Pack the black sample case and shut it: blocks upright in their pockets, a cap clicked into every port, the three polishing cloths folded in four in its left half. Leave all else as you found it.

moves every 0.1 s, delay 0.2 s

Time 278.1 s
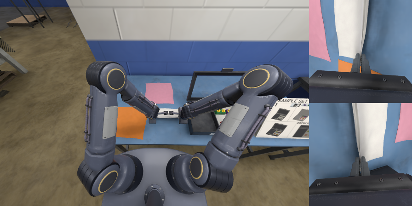C554 R549678341500593536500464593003e584555306 L498678342500593536499536407003e467553310 E500554

R500506490505500499500e509514508 L499506489505499500500e512505501
R499506490505500499500e510516508 L499506490505499500500e509507503
R499506491505501500500e510516508 L499506491504500500500e507508505
R499505492504501500500 L499505492504500500500e506507505
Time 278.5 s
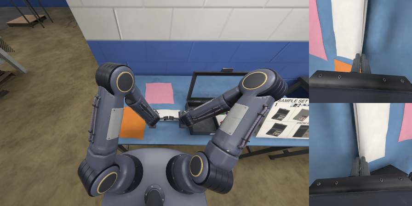C554 R549681337501591543500457591003e589561309 L498681338500590543499543410003e472555311 E500554

R499502494503500500500 L499503494503500500500
R499501496 L499502496502500500500
R499500498501500500500
R499500499
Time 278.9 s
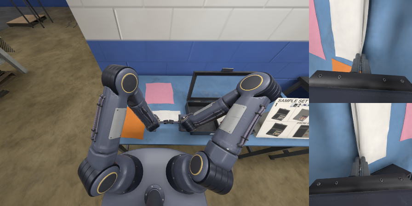C554 R549683335500589546501454589003e591566311 L498683335500588547499547412003e474557312 E500554

hold
hold
R500499499500500500515 L500499499500500500515
R500498499 L499498499
R500496499 L499496499
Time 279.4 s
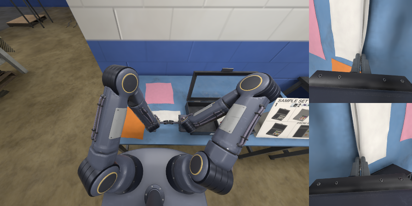C554 R549683335500588547501453588003e591566311 L498683335500588547499547412003e474557312 E500554

R499496499 L499496499
R499497499
hold
R499499498 L499499498
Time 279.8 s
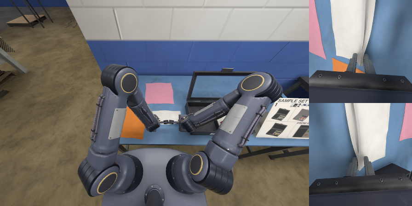C554 R549682335500588547501453588018e591565310 L498682335500588547499547412018e474556312 E500554

R499499497 L499498496
R499498495 L500498494
R499498493 L500498493
R499498491 L499498491
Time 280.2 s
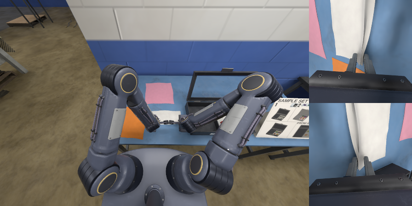C554 R549682334500588547501453588018e591565310 L498682334500588547499547412018e474556311 E500554

R499497489 L499498490
R500497489 L499498489
R500497490 L499497489
R499494491499500500500 L500494491499500500500
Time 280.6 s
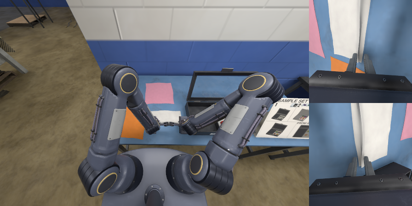C554 R549681330501588547501453588018e592565310 L498681330500588547499547412018e474555311 E500554

R499491492498500500500 L499490493497500500500
R500485494495500500500 L499484495495500500500
R500480497493500500540 L499479498493501500540
R499477499492503500540 L500477504492503500540
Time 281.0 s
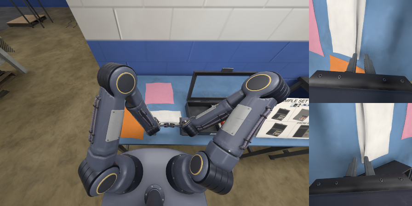C554 R549677327500590543501457590018e590558305 L498677327500590543499543410018e472550306 E500554

R497477500492506501540 L501478510492506500540
R495480501492509503534 L504481515492510500540
R495485499493512503500 L505486518492513500540
R495488498493514503500 L505490521492515500500
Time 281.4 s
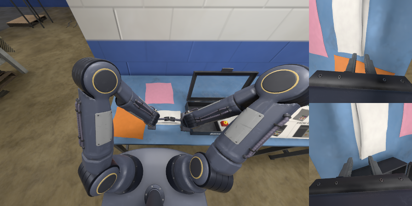C554 R548668327501595533509467594055e583544293 L499668331503595532491532406035e461544302 E500554

R494491497493516504500 L504491522493517501500
R494492496494517504500 L504492523493517501500
R494492496494516503500 L505492522494517500500
R493492496494516503500 L506492521494517500500
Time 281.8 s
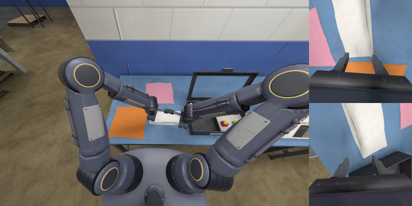C554 R546664326503597523532477592060e581542289 L501664341508598520469521407060e447549309 E500554

R492493497495516504500 L506493519494517501500
R492496498496516504500 L508495516495517501500
R490497498496517504500 L510497515495518501500
R489499498497517504500 L510499513496517502500
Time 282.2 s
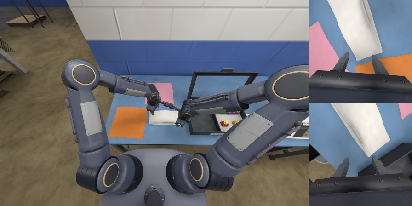C554 R543661325502599515554487583060e581541288 L504661350511599508446513417060e441557316 E500554

R488499499497517504500 L511499511496517502500
R488499498497517504500 L512499510496517502500
R488500498498517504500 L511500510496517502500
R488501499498516504500 L512501509497517502500
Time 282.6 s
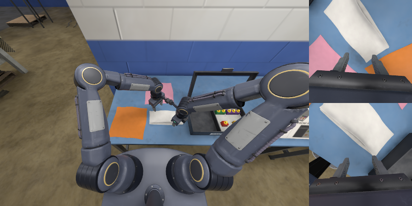C554 R538661325499600510574494567060e579542290 L509661355509600499426506433060e443565323 E500554

R488501500499516503500 L512501508498517502500
R488502501500517502500 L512502506498517502500
R488504502500517502500 L511504503498517501500
R487506502500517502500 L511506501499517500500
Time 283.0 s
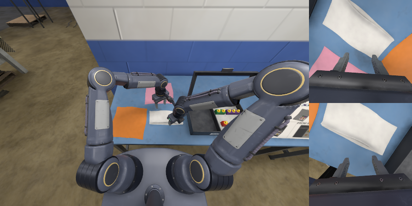C554 R533661325497600509589499546060e575542293 L514661359504600492411500454060e449572327 E500554

R488506503501517501500 L511506500499517500500
R488506503502517500500 L511506499499517500500
R488506503502517500500 L511506499499517499500
R489506502501515500500 L510506499499516499500
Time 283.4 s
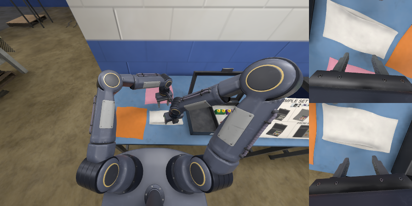C554 R528664327498599511598500521060e568542297 L519664359501599489402499478060e455578330 E500554

R491505502501513500500 L508505499500513500500
R494503502501509500500 L506503499500510500500
R496501500500506500500 L504501499500506500500
L501501499
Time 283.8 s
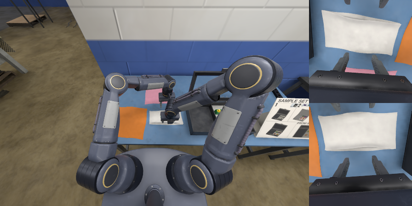C554 R524667328500599512600500502060e561543300 L523667359500599488400500499060e459581331 E500554

R499500499
hold
hold
hold
L500499499
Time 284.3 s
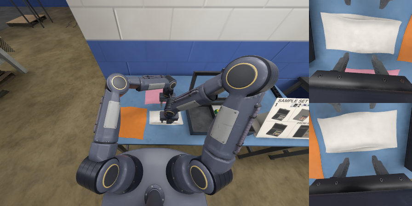C554 R523667328500599512600500499060e561543300 L524667359499599488400500501060e459582331 E500554

hold
L501498499
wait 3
R500502501501500500485 L499502499500500500485
R500505503 L499505499
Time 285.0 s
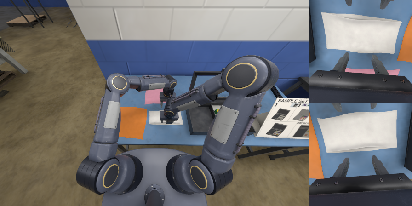C554 R523667328500599512600500499060e561543300 L524667359499599488400500501060e459582331 E500554

R500510505501500500500 L499510498499501500500
R500513507 L500515497498501499500
R500515508502501500500 L500517497
R500517509 L500517497499500500500
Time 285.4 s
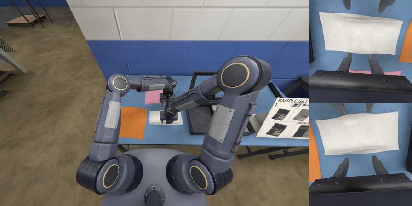C554 R524671331500599513600500499048e558545304 L524671359500599486400500502045e460584332 E500554

R500515507502500500500 L499515496
R500513506 L500514497499500500500
R499511503 L500511498
R500510501e495508508 L500509498
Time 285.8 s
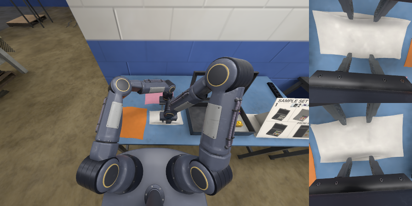C554 R524678334500599515600500499045e552549308 L524678358500599485400500501045e461588333 E500554

R500507500e496506507 L499506498
R500506500e495505505 L499506498
R499505499e495504504 L500504499
R499503499 L500503499
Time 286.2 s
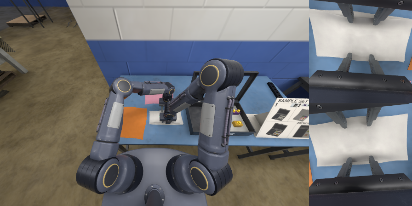C554 R524682335500599516600500499045e549551311 L524682358500599485400500501045e461590334 E500554

hold
hold
hold
R500500499
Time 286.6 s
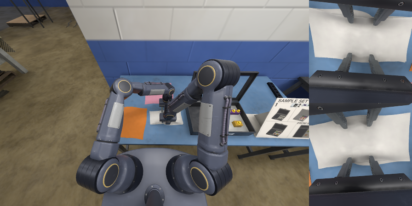C554 R524683335500599516600500499045e549552312 L524683358500599485400500501045e461591334 E500554

L500500499
R500501499 L500502499
R500502499 L499503498
R499502500 L499503498
R499502500 L499503499
L500503499
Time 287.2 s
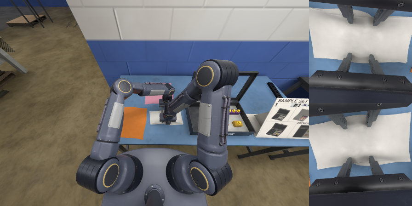C554 R524683335500599516600500499045e548552312 L524684357500599485400500501045e461591334 E500554

R500502499
R500502499500500500493 L499503498500500500493
R500502500
hold
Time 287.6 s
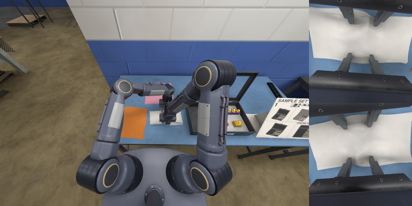C554 R524684336500599516600500499045e547553313 L524684358500599485400500501045e462592334 E500554

R501502499
R501502499500500500496 L500502499499500500495
hold
R501501499500500499494 L500502499500500500495
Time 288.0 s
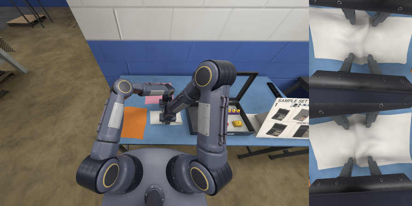C554 R523684336499599516600501499035e548553313 L524684358500599485400500501034e462592334 E500554

hold
R500502499500500500495 L499502499500500500495
hold
R501501499500500499495 L499502499500500500495
